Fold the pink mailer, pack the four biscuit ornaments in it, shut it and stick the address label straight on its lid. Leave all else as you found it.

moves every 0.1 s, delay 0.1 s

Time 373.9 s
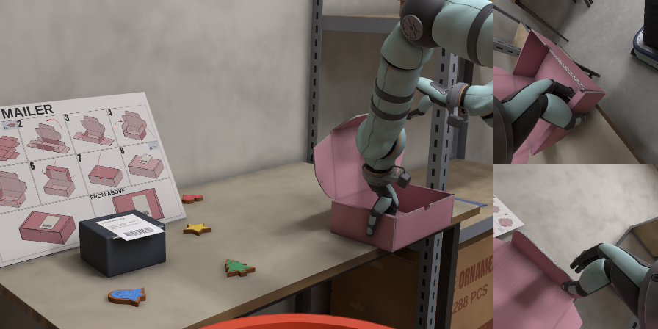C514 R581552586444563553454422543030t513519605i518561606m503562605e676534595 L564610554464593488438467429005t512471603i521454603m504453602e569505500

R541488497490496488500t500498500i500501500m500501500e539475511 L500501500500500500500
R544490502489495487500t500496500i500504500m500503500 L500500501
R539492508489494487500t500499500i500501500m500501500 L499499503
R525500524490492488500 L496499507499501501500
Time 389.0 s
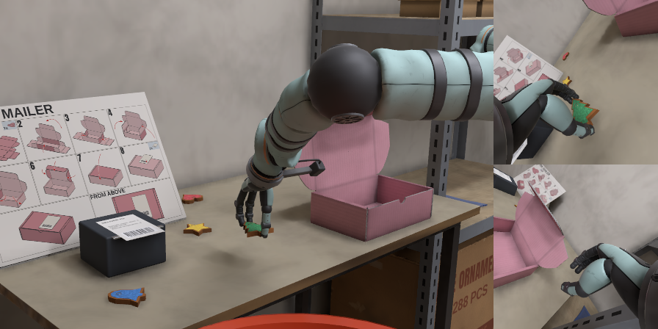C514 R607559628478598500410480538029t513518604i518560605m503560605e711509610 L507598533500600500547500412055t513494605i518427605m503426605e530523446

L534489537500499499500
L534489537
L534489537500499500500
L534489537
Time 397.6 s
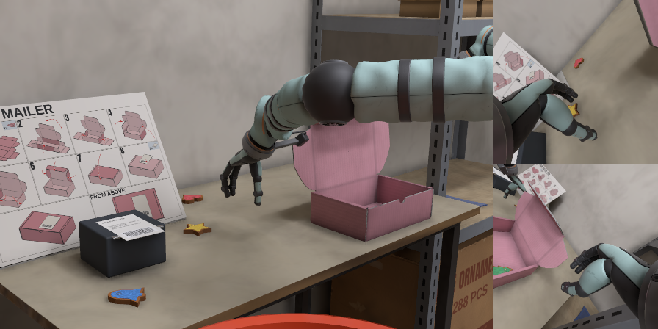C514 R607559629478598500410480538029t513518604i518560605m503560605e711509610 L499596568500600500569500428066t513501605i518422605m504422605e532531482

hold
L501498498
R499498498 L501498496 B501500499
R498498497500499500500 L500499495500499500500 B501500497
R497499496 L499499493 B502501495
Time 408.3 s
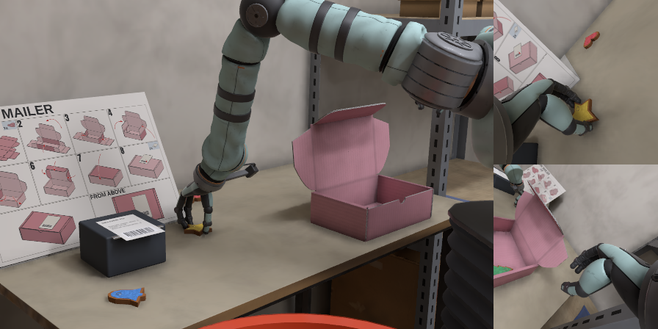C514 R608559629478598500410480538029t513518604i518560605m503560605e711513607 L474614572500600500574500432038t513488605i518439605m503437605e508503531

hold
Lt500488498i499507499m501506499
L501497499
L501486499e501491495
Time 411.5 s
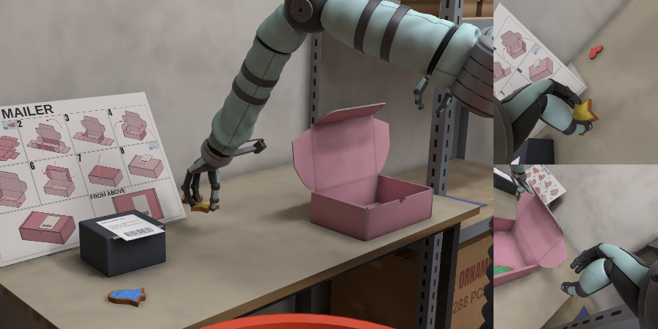C514 R608559629478598500410480538029t513518604i518560605m503560605e708517598 L478601571500600500574500432035t513487605i518441605m503438605e527501520

L501498500
hold
hold
hold
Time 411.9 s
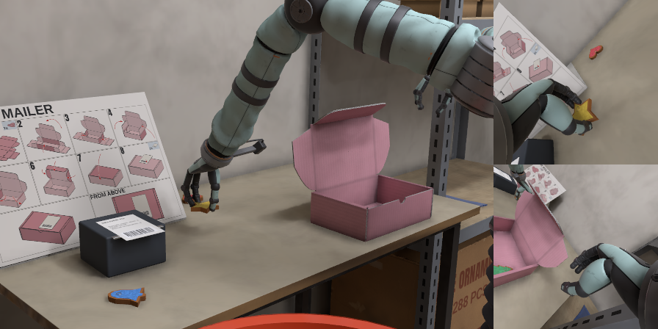C514 R607559629478598500410480538029t513518604i518560605m503560605e708517598 L478601571500600500574500432035t513487604i518441605m503438605e527501520

hold
L500495499
L498491498
L496486497
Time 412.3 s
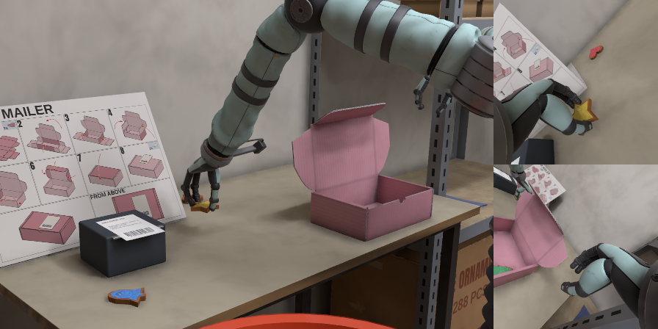C514 R608559629478598500410480538029t513518604i518560605m503560605e709516598 L478601571500600500574500432035t513487604i518441605m503438605e527500520

L494480495500499500500
L493474491500498500500
L492470488500498500500
L491467484500497500500
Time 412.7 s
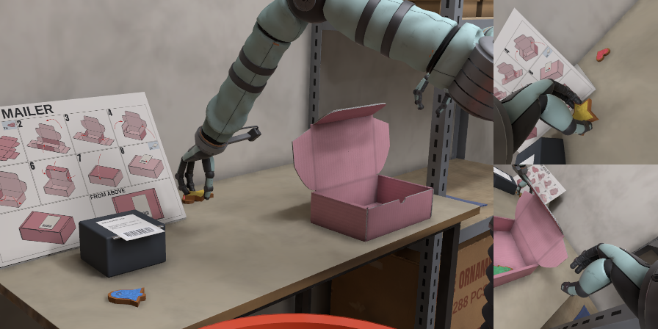C514 R607559629478598500410480538029t513518604i518560605m503560605e709516598 L475593569500600500575500433035t513487604i518441605m503438605e528495518

L493467478500495501500
L499470470499493501500e513475492
L508480468499493500500e512477489
L518492473500495500500e505485480
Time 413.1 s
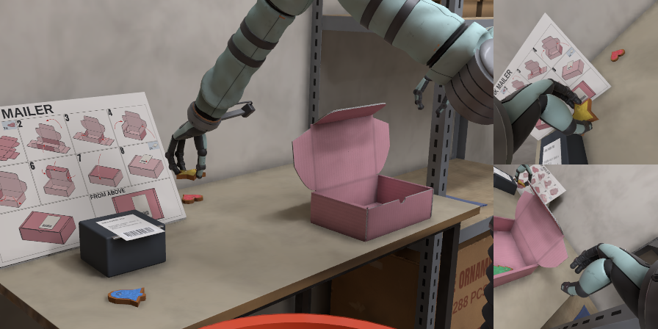C514 R608559629478598500410480538029t513518604i518560605m503560605e709517598 L472581561500600501578501438035t513487604i518441605m503438605e532485512

L524502481500497500500e495495468
L524507488499498500500e488506462
L522508493e486513464
L521507496499501499500e487516470
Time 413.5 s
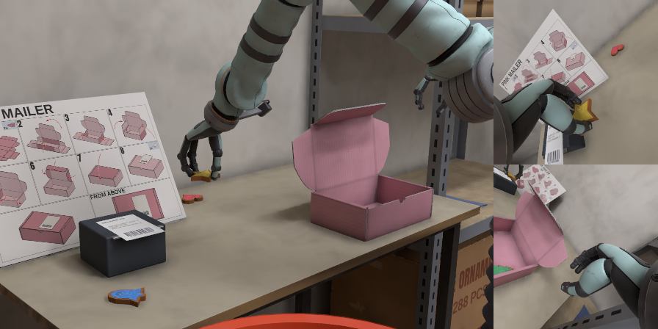C514 R608559629478598500410480538029t513518604i518560605m503560605e708517598 L479579551499600501582501443035t513487604i518441605m503438605e530482497

L522506499e488517475
L524507500499502500500e489518479
L527507501500503500500e491518483
L531508503500504500500e492517487
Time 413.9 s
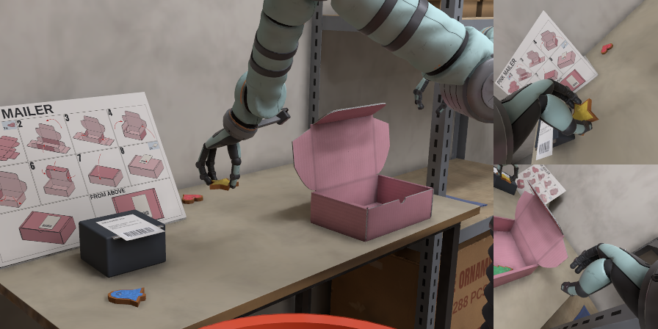C514 R608559629478598500410480538029t513518604i518560605m503560605e708516598 L489584550500600500581500442035t513487604i518441605m503438605e525488485

L534508505500505500500e492517492
L535506506500506500500e493515495
L536505505500507500500e494513497
L535503505500507499500e494513499
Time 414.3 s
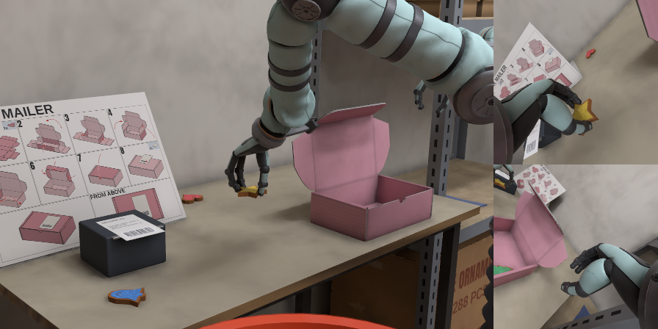C514 R608559629478598500410480538029t513518604i518560605m503560605e708517598 L504587553500600500577500436035t513487604i518441605m503438605e522495481

L533502505500507499500e494512501
L529501504500507500500e495509503
L524500503500506500500e496507502
L517498502500504500500
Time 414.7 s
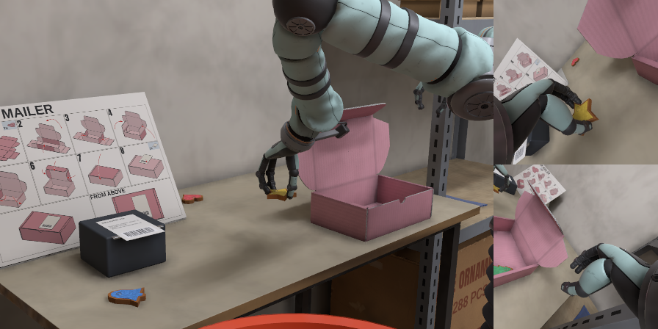C514 R608559629478598500410480538029t513518604i518560605m503560605e708516598 L518589555500600500569500428035t513487604i518441605m503438605e520499480

L511498501500503500500
hold
L502499499
L501498499500500499500
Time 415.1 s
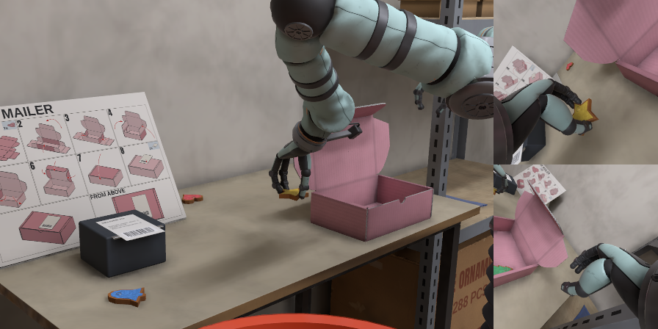C514 R608559629478598500410480538029t513518604i518560605m503560605e708517598 L522589556500600500566500425035t513487604i518441605m503438605e520501481

L501498499
L502498500
L514499510
L531499525500501500500
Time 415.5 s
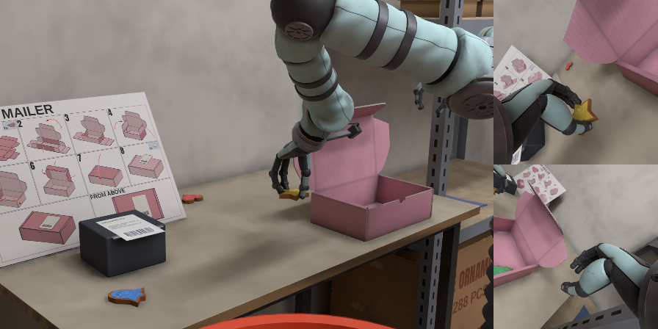C514 R608559629478598500410480538029t513518604i518560605m503560605e708517598 L523589556500600500566500425035t513487604i518441605m503438605e520501481

L540499534500502501500m501506498
L542499536500504501500
L542499536500505500500
L542499535501505500500e500527551
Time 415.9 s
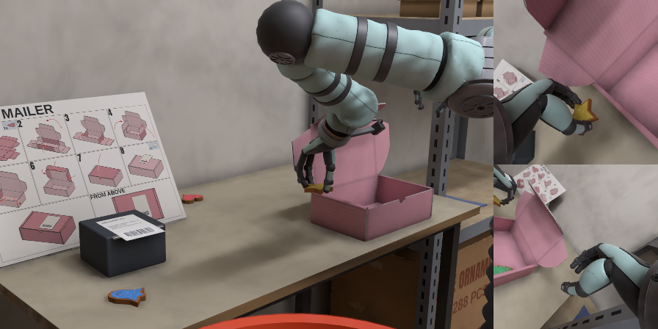C514 R608559629478598500410480538029t513518604i518560605m503560605e708517598 L538590569500600500564500423035t513487604i518441605m503439605e515512496

L541498535501505500500e505524551
L541498536501504500500e510523552
L541499535501504500500e515521551
L541500535500505500500e519519549
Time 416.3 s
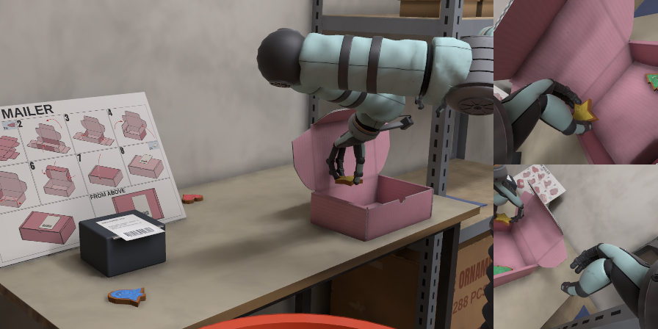C514 R608559629478598500410480538029t513518604i518560605m503560605e708516598 L556590586500600500558500419035t513487604i518441605m503439605e517523519

L537508533501504500500e521519544
L532520528501503500500
L521534517501503500500
L509545506
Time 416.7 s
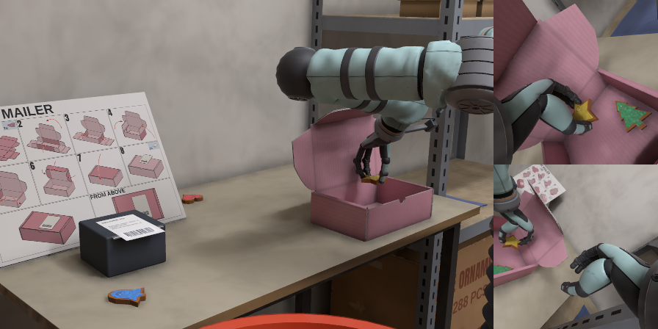C514 R608559629478598500410480538029t513518604i518560605m503560605e708516598 L572595601500600499553500415035t513487604i518441605m503439605e526532538

L502535500
L499514498
hold
hold
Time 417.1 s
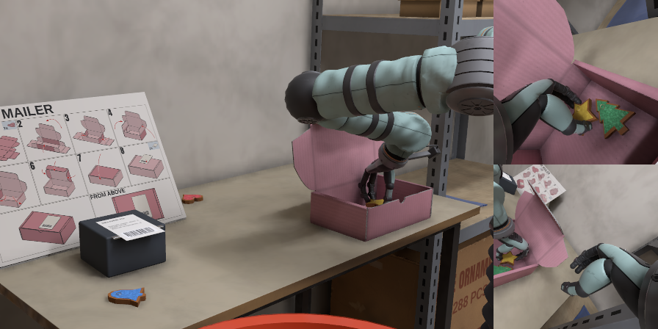C514 R608559629478598500410480538029t513518604i518560605m503560605e708516598 L574609603500600500552500415035t513487604i518441605m503439605e529541541

hold
L501500499
L501503499
L501504499
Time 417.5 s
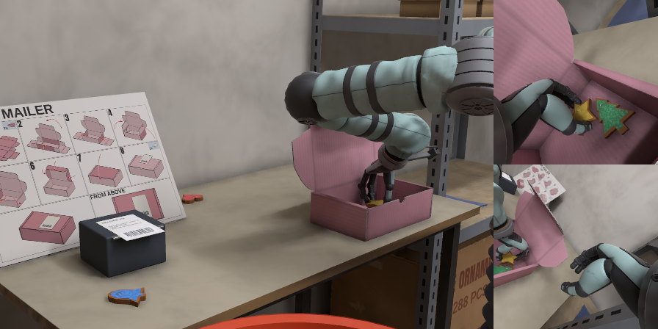C514 R608559629478598500410480538029t513518604i518560605m503560605e708516598 L574609603500600500552500415035t513487604i518441605m503439605e529541540

L500504499
L500504499
L501504499
L501504499t500490499m501505499
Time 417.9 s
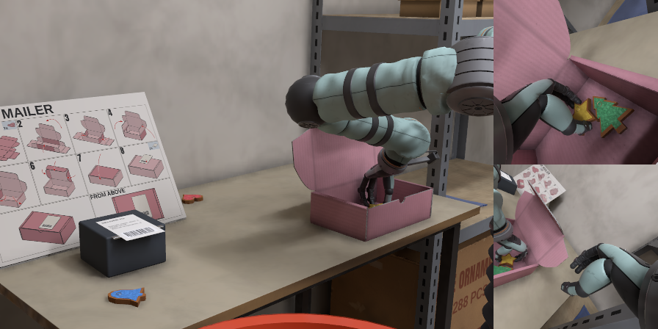C514 R608559629478598500410480538029t513518604i518560605m503560605e708516598 L574612602500600500552500415035t512487604i518441605m503439605e529543540

L501503499t500496500i500502500m500502500
L501498499t501501500i500499500m500500499
Lt501501500i500499500m500499499
Lt500502500i500498500m500499500
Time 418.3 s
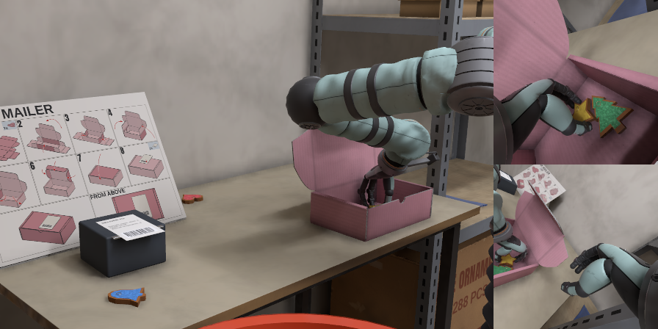C514 R608559629478598500410480538029t513518604i518560605m503560605e708517598 L574612602500600500552500415037t512489604i518440605m503438605e529544540

Lt500502500i500498500m500498500
Lt500504500i500496500m500496500
Lt500503500
Lt500501500i499498500
